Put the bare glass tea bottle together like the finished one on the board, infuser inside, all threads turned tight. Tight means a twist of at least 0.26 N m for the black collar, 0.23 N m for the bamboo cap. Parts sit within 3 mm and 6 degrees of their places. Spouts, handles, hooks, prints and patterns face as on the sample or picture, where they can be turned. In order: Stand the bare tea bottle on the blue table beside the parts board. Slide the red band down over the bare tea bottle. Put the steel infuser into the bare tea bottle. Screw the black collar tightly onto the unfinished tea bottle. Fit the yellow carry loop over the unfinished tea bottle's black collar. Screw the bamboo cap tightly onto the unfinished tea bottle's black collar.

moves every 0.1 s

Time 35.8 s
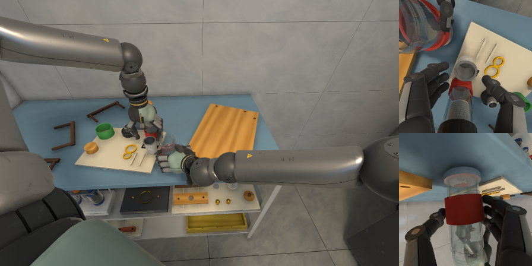C542 R474627360446550568422501438067t500456645i523538647m500540647r477534646e578552290 L451617377499600501402499481064t500542645i523460647m500460647r477460647e405513326

R500519498e497519500
R500519498t500535491i500481496m500482497r500480496e497516500
R500517498e499515499
R500513498r500481496
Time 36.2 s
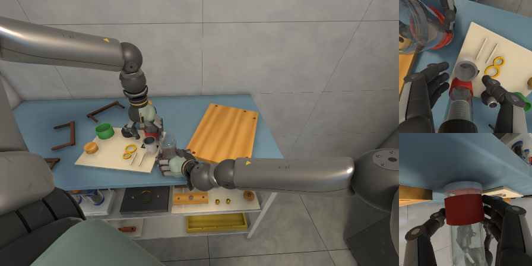C542 R474631360446549568422500438065t500457645i523537646m500540647r477533646e578558290 L451616377499600501402499481064t500542645i523460647m500460647r477460647e405513326

hold
hold
hold
R500509498
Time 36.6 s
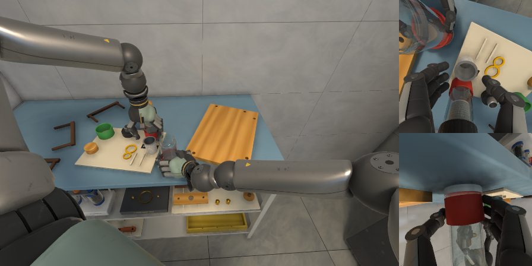C542 R474633360446549568422500438065t500457645i523537646m500540646r477533646e578559290 L451617377499600501402499481064t500542645i523460647m500460647r477460647e405513326

R500511498
R500512498
R501513498
R501514498
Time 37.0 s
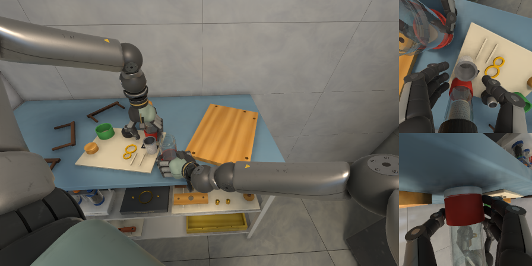C542 R474634361445548568422500438065t500457645i523537646m500539646r477533646e578560290 L451617378499600501402499481064t500542645i523460647m500460647r477460647e405514327

R501515498
R501515498
hold
hold
R501507498500500498500t500518498i500491499m500491499r500491499 L500507499499498499500
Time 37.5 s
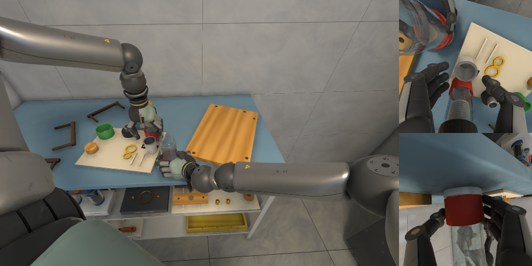C542 R473634361445548568422499438065t500456645i523537646m500539646r477533646e578561290 L450617378499600501402499481064t500542645i523460647m500460647r477460647e405514327

R500500499500500500500t500499500i500499500m500499500r500499500 L500515498499496499500
R500499499i500501500m500501500r500501500 L499518498
L500515498500499500500t500498500i500502500m500502500r500502500
R501499498501500499500t500501500i500501500m500501500r500501500 L501508498t500495500i500505500m500505500r500505500
